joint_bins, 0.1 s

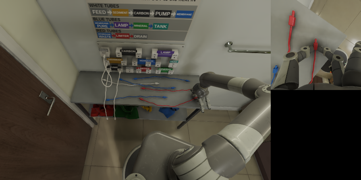R joints 37 80 42 86 115 -53 9, 646 -99 804, 5 -9 -100, -69 -73 3, 10, tips 0 -19 175, 30 124 158, 0 14 178, -30 123 158. Torso joints 927. Base. Head 22 60. Camera 0 181 1779, 47 19 -86, 37 -93 0

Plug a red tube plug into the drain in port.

118 124 120 132 117 128 146 0 128 128 128 128 126 129 128 128 128 128 126 129 128 128 128 128 128 128
